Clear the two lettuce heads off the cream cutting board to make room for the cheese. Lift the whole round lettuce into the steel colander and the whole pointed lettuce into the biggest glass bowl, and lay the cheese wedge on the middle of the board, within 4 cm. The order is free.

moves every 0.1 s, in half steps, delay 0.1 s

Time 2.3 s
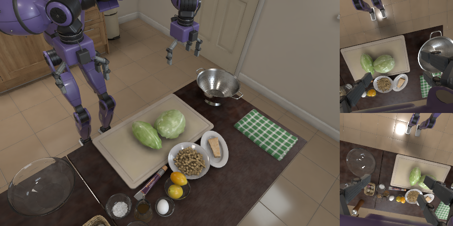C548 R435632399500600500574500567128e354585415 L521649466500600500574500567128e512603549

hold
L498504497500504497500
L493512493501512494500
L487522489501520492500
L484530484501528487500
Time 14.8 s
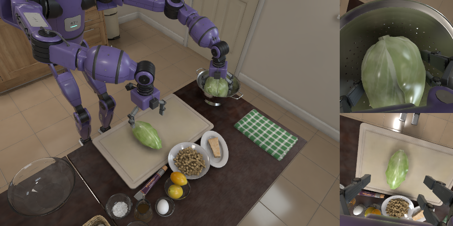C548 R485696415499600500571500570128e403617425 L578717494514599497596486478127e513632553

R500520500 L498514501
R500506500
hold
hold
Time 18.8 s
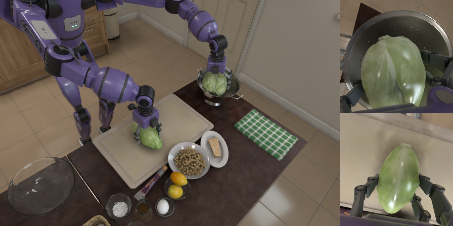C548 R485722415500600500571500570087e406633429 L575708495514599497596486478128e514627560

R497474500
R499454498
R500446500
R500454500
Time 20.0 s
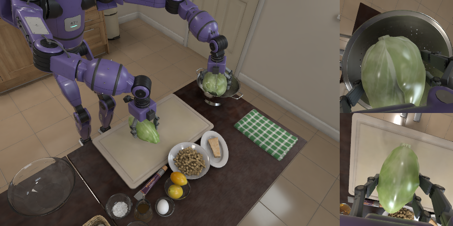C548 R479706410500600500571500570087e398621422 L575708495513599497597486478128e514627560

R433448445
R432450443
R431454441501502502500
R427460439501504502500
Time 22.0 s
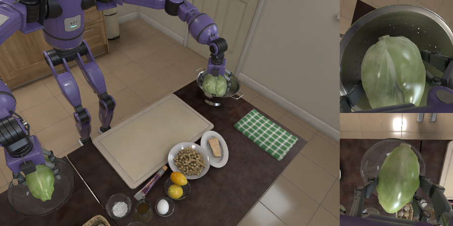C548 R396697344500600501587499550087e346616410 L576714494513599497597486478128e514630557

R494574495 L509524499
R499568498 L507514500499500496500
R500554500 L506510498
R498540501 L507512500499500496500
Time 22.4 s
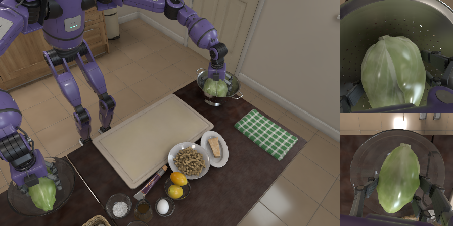C548 R395712344500600500587500550087e350624410 L578718494516599496596484478128e513632555

R500530500 L507516500499500496500
R503526500500500500521 L508518501498500497500
R504516499 L505518504
hold
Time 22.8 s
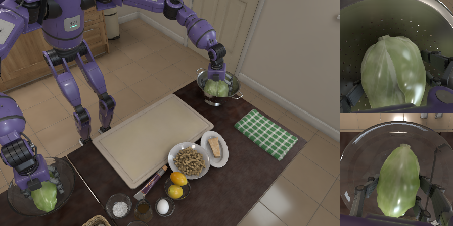C548 R395717344500600500587500550090e351627410 L579718493520598495595479478128e513633555

hold
hold
hold
hold
hold
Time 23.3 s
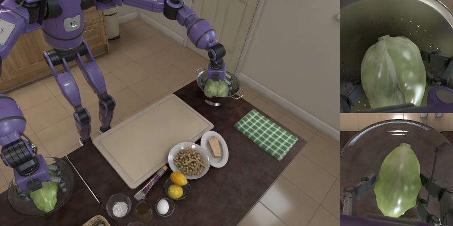C548 R395718344500600500587500550108e352628410 L579719493520598495595479478128e513633556

hold
hold
R504498499
hold
R504500499
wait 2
R503478500 L501514504508498504500
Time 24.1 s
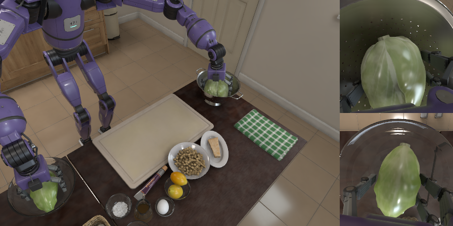C548 R396718344500600500587500550108e352627410 L579719493520598495595479478128e513633556

R503454500 L499510506515498504500
R503428498 L498506504518498504500
R502414503499502498500 L497502507521496502500
R502410513488506494500 L497502507524496502500
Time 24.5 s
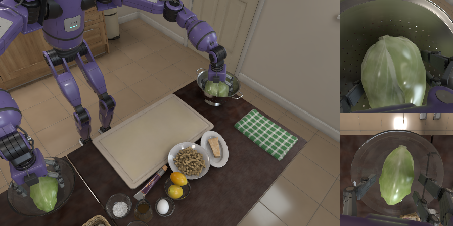C548 R396703344501600499587500549108e347619410 L580718493520598507596482478128e512633548

R501420529480512490500 L496500505524496502500
R501434536476514488500 L495500506524496502500
R504446536476512488500e426448521 L496500505524496502500
R505462528482510488500 L497500502521498502500
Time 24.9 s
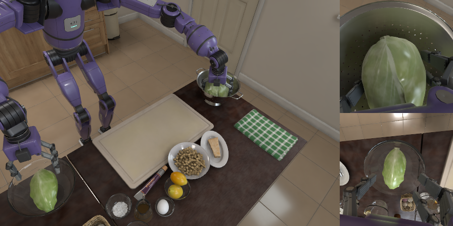C548 R397688351508598480591501541108e328605414 L580717494519595524597486478128e508636534

R504476519489506491500 L497500502516498501500
R503488510
L497502502504500502500
hold
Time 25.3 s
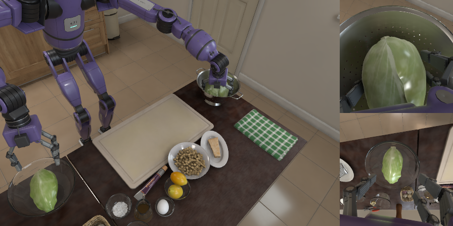C548 R397684353511596474592500538108e323603416 L580717494519594530597487478128e505637527

R500502500
R499502498500502500500 L497502502
hold
L497504502498500501500
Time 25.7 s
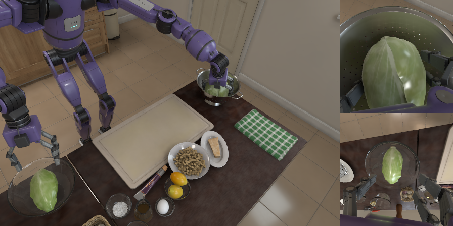C548 R397684353511596474593500537108e324603416 L580717494519593530597487478128e504637527

L497502502492502503500
R501500502 L496502501485504506500
L497502500477504506500
L499500498473504507500
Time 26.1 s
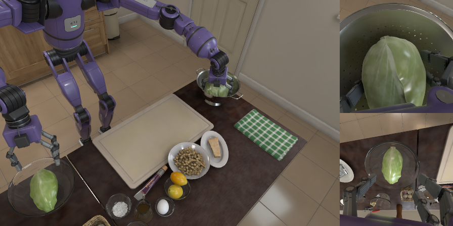C548 R397684353510596474593500537108e324603416 L579718494518597519597487477128e509635538

L499498498473502507500e516486560
L500496497473502507500
L498496497470504507500
L498498497470504507500
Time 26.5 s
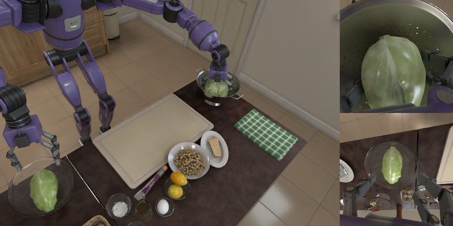C548 R397684353511596474593500537108e324603416 L579717494514599501597487478128e512633548

L499498498472504505500
L500498497472504505500
L500498497472504505500
L499498498476502505500
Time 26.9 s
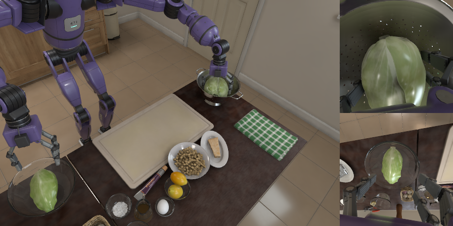C548 R397684353511596474593500537108e324603416 L579717493509597477596486478128e514634562

L499498498482502506500
L500498500488502504500
L500500500
hold
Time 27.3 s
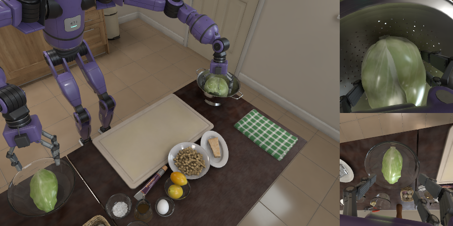C548 R397684353510596474593500537108e324603416 L579716493507595469597486478128e513635566

hold
L500500500493502500500
L501500502487502499500
L501500504484502502500
L501500504483502500500
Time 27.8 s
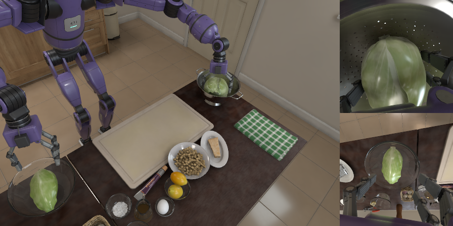C548 R397684353511596474593500537108e324603416 L579716493506593463596485478128e513636569

R500500500 L501500504483502500500
L501500504481502501500
L502500503484502502500
L504500505488502501500
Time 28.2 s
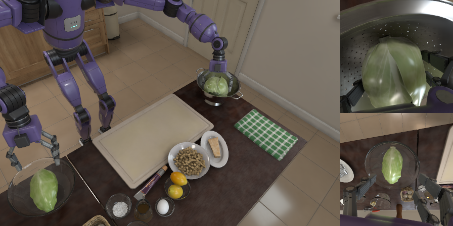C548 R397684353511596474593500537108e324603416 L579716493505587452596482478128e512639574

L502500503493502500500
hold
hold
hold
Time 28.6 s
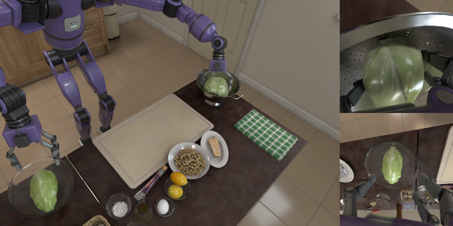C548 R397684353510596474593500537108e324603416 L579716494504585448596482478128e512639575

L501492502
L500484503
L500480500e502482506
L497480500e504482502
L497476500503498500500
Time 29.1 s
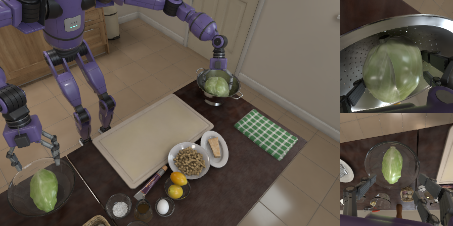C548 R397684353510596474593500537108e324603416 L579713494504585448596482478128e513636577

L497476502506498498500
L494478502509498499500
L494478502509498499500
L497486500
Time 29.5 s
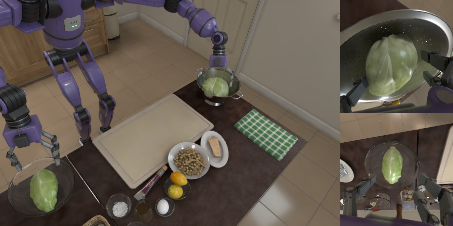C548 R397684353510596474593500537108e324603416 L578708494506587452596481478128e513633578

hold
L500500500
hold
hold
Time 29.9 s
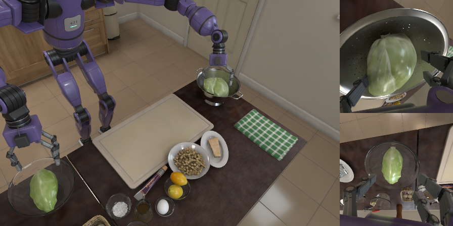C548 R397684353510596474593500537108e324603416 L578707494507588453596481478128e513631578

L494500502
L490500503
L488500504
L490500503
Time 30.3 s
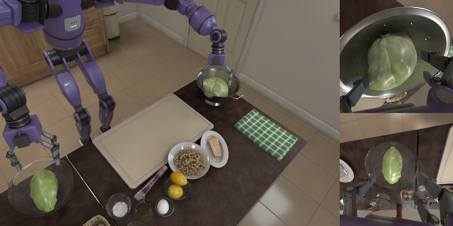C548 R397684353510596474593500537108e324603416 L576706495507588453596481479128e513630580

L493502500
hold
hold
hold
L498498501506500501500
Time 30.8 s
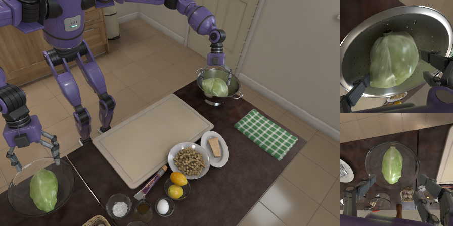C548 R397684353510596474593500537108e324603416 L575707495507588453596481478128e513630581

L497498502513498501500
L496498501517496500500
L496498501519498499500
L494498502520498498500
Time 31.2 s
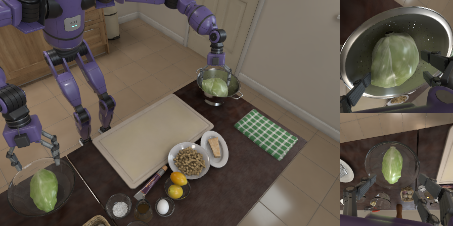C548 R397684353510596474593500537108e324603416 L574706495508592462596483478128e514628577

L492498503522496499500
L492498503520496500500
L492498503519498499500
L494498502516498498500
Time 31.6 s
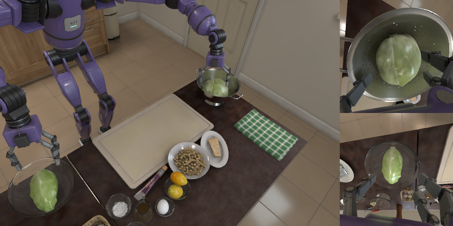C548 R397684353510596474593500537108e324603416 L573706496509597477597486478128e514626572

L494500502513498498500
hold
L497500500503500500500
hold
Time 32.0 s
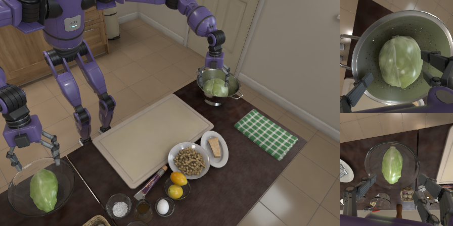C548 R397684353510596474593500537108e324603416 L572706496511598485597486478127e514625570

hold
L503478500
L504454499
L506432495e501466502
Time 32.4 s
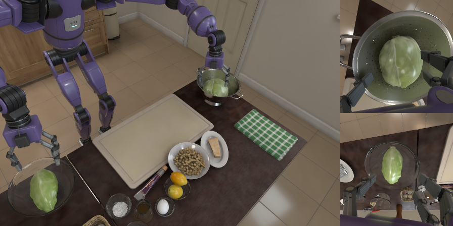C548 R397684353510596474593500537108e324603416 L572702496511598485597486478128e515623571

L502428486500500500460e501464494
L492446451499496498460
L482476420498494497460
L473502401496492495500
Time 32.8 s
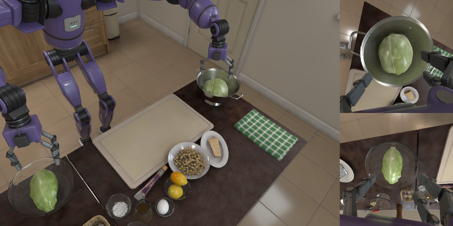C548 R397684354510596474593500537108e324603416 L572690492512598484597485479128e515619568

L471514395495492494460
L470520396495492494460
L471518398495492494464e491514423
L471518398495492494500e486512419
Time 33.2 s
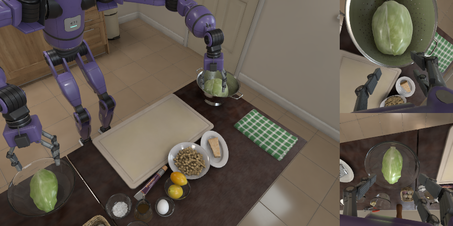C548 R397684353510596474593500537108e324603416 L564693466517597482597481487087e513623548

L471520398495492494500e480516418
L470520396495492494500e474518413
L472518397495492494500e466518409
L473516401495492494500e459516406
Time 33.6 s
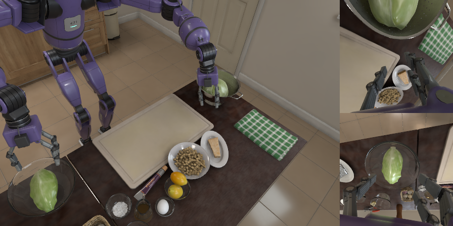C548 R397684353510596474593500537108e324603416 L557697443522596481597476494056e507627528

L473518408495492494500
L480514428496494495500
L485508452498496497500
L494502477
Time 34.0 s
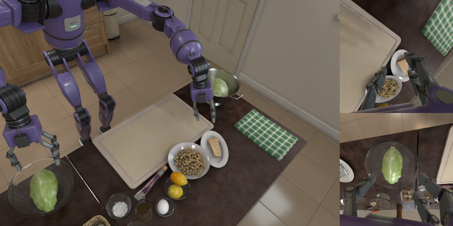C548 R397684353510596474593500537108e324603416 L552700427526595480596474499056e498629514

hold
L503502500
hold
hold
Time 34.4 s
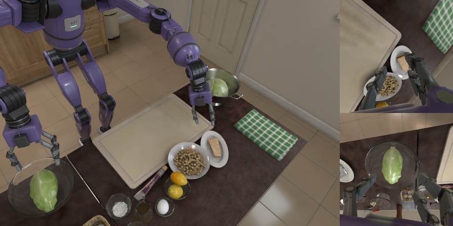C548 R397684354510596474593500537108e324603416 L551700424527594479596472500056e496630511

L500498500
R500498500
hold
Re497506500 L500498500e509502506
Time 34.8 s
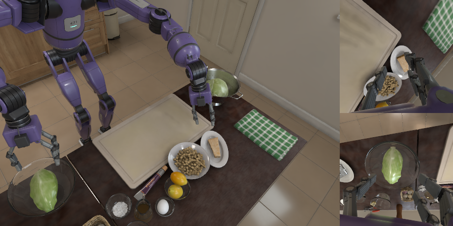C548 R397684353510596474593500537108e324603416 L551700424527594479596472500056e496630511

Le513504508
L500500500
Re496508501 Le510504507
R500498500e496514501 Le514508509
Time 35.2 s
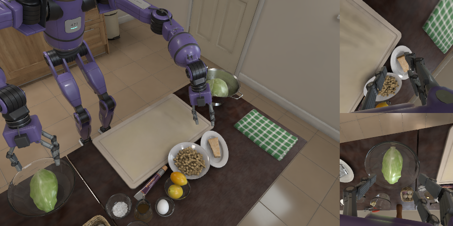C548 R397684353510596474593500537108e323604416 L551700424527594479596472500056e498631512

Re494518499 Le515512511
Re496516501 Le514508509
Re496520501 Le513512508
Re494522499 Le513512508
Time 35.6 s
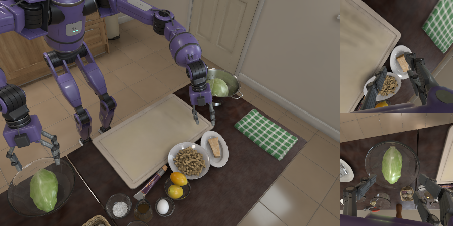C548 R397684353510596474593500537108e322609416 L551700424527594479596472500056e502634514

Re496522501 Le510514507
Re496524501 L500498500e510516507
R500498500e496526501 Le512516506
Re496530501 Le512518506
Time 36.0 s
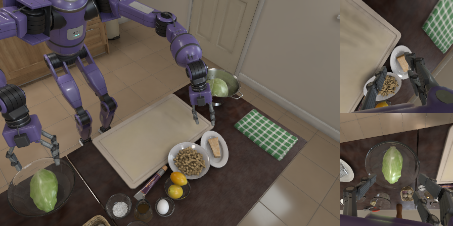C548 R397684353510596474593500537108e321614416 L551700424527594479596472500056e504637515

Re497530500 Le511518505
Re497530500 Le509518506
Re499530498 Le508520504
Re499530498 Le508520504
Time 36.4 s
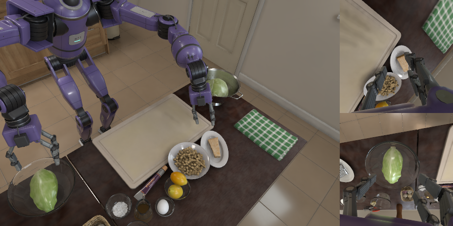C548 R397684353511596474593500537108e320619416 L551700424527594479596472500056e506640516

Re499530498 Le507518503
Re500530500 Le507518503
Re502532499 Le507520503
Re502536499 Le508524501
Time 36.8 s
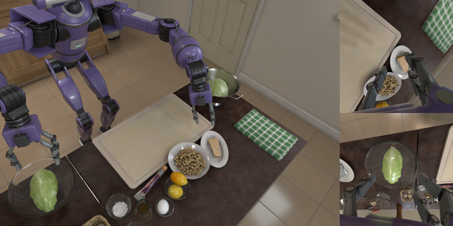C548 R397684353511596474593500537108e320626416 L551700424527594479596472500056e508644517

Re502536496 Le508522501
Re503536498 Le508522501
Re503536498 Le507522500
Re504538495 Le507524500
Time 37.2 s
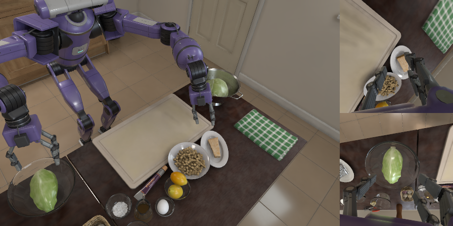C548 R397684353511596474593500537108e320634415 L551700424527594479596472500056e510649517

Re505538494 Le507524500
Re506536495 Le507522500
Re508538494 Le506522498
Re508540494 Le508526497
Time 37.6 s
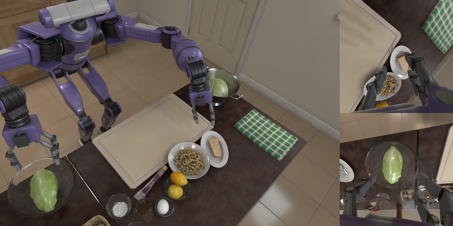C548 R397684353511596474593500537108e322644414 L551700424527594479596472500056e512656517

Re510540493 Le508526497
Re511542492 Le508526497
Re513544491 Le506528495
R500500500e515544489 Le506528495
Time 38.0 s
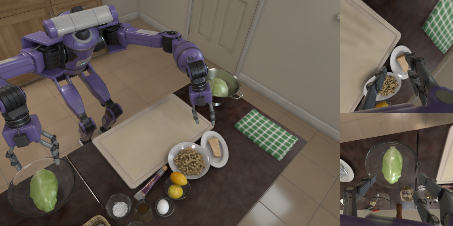C548 R397684353511596474593500537108e324654412 L551700424527594479596472500056e513662516

Re516544488 Le506528495
Re516544488 Le505528494
Re516540488 Le505526494
R500502500e517536490 Le505524494
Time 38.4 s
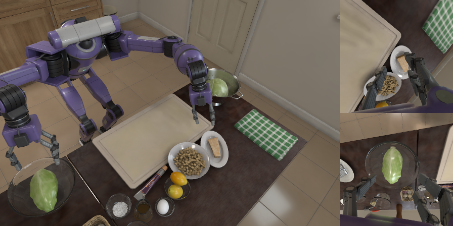C548 R397684354511596474593500538108e326661410 L551700424527594479596472500056e514667515

Re519538489 L500502500e504526492
R502502499e519536489 Le504524492
Re517530490 Le503520493
Re516528491 Le503518493
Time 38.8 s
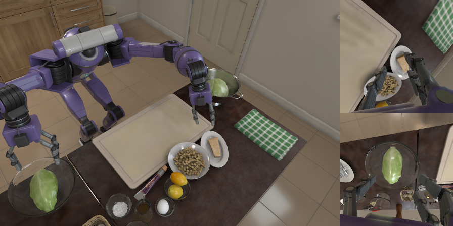C548 R397684353511596474593500538108e331671407 L551700424527594479596472500056e515673513

Re516526491 L500502500e503516493
Re514522492 Le503516493
R502504499e513518493 Le501514494
Re513514493
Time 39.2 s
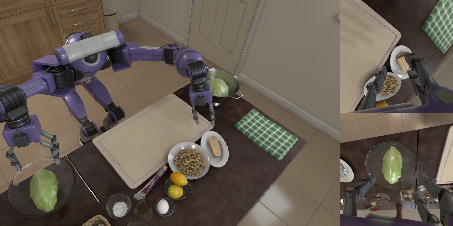C548 R397684353511596474593500537108e334676405 L551700424527594479596473500056e516676512

L499502498
Re504504499 Le502510496
hold
Re503504500 Le500508497
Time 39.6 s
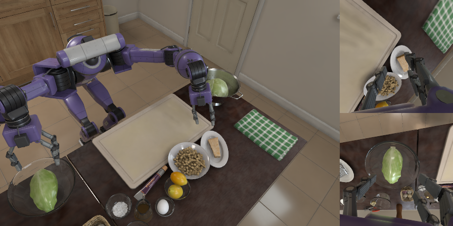C548 R397684353511596474593500537108e335677405 L551700424527594479596472500056e516678511

L502500499
hold
L500500500
hold
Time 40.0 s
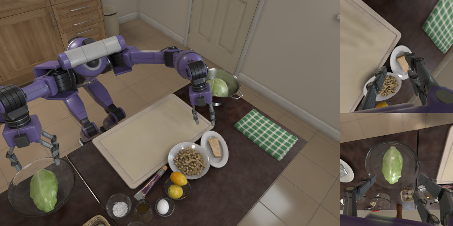C548 R397684353510596474593500537108e335678405 L551700424527594479596472500056e516678510

hold
R500502500
hold
L507506493
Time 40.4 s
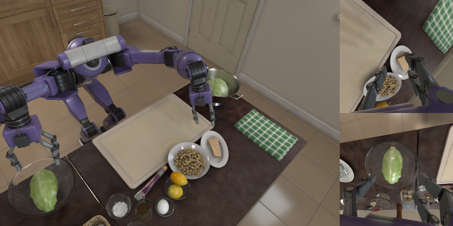C548 R397684353510596474593500537108e335678405 L551700424527594479596472500056e516679511

L519516479499498498500
L530528463
L539536452500500497500
L536532454
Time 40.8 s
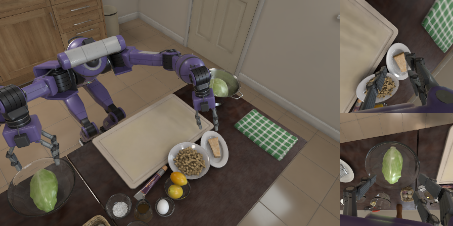C548 R397684353510596474593500537108e335678405 L556705418527594479596472501056e514680505

L529524465
L518512480
L507504493
hold
